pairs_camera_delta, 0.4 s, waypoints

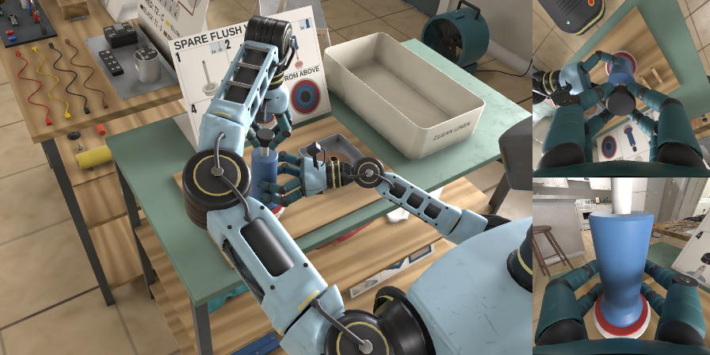R -2 6 1066, -99 8 13, 4 -71 70, 47, tips 19 -31 130, 19 32 131, -19 32 131, -19 -32 130. L -2 -82 980, -3 70 71, -99 -12 8, 16, tips 20 15 129, 19 -17 130, -19 -13 129, -19 13 129. Base. Camera 1676, 3 -70 -71

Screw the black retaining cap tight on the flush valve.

R: position x=+0 y=+8 z=+9 rotation rx=-0.3 ry=+0.5 rz=-0.6 grip=-15 thumb thumb_x=+0 thumb_y=+25 thumb_z=-8 index index_x=+0 index_y=-40 index_z=-16 middle middle_x=+0 middle_y=-40 middle_z=-17 ring ring_x=+0 ring_y=+40 ring_z=-17 | L: position x=-2 y=+0 z=+1 rotation rx=-1.8 ry=+40.5 rz=+41.1 grip=-15 thumb thumb_x=-1 thumb_y=-9 thumb_z=-3 index index_x=+0 index_y=+19 index_z=-8 middle middle_x=+0 middle_y=+14 middle_z=-6 ring ring_x=+0 ring_y=-15 ring_z=-6 | base forward=+0 left=+0 turn_left=+0.0
